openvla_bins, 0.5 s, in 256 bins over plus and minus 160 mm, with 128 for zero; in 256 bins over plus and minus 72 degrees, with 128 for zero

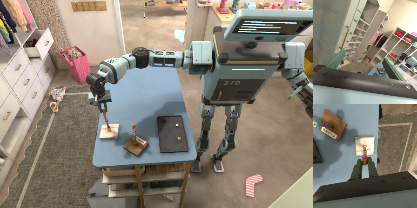R -297 34 1152, 1 71 70, -97 17 -17, 17. L 609 14 853, -80 47 -37, -59 -73 35, 110. Base. Camera 1046, -1 -71 -71

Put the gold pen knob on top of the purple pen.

128 131 131 128 128 128 26 128 128 128 128 128 128 255 128 128 128
